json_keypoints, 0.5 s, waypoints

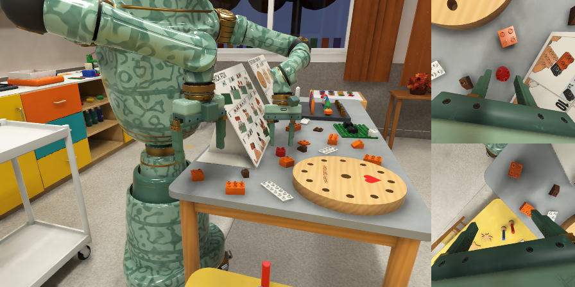R 446 -163 865, 0 0 -100, 0 100 0, 110. L 419 192 785, 14 -15 -98, -72 -69 0, 47. Base. Camera 924 -548 1110, -70 63 -35, 67 74 -1
{"right": {"points": [446.0, -162.9, 985.4, 445.9, -228.3, 865.6, 445.9, -98.3, 865.2]}, "left": {"points": [401.9, 209.6, 902.3, 394.4, 168.7, 784.8, 443.2, 215.1, 784.8]}, "base": [0.0, 0.0, 0.000]}

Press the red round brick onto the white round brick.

{"right": {"points": [446.2, -163.3, 985.2, 446.1, -228.4, 865.3, 446.1, -98.4, 865.2]}, "left": {"points": [401.4, 209.2, 886.7, 394.2, 168.1, 769.3, 442.6, 214.9, 769.2]}, "base": [-0.1, 0.3, 0.000]}
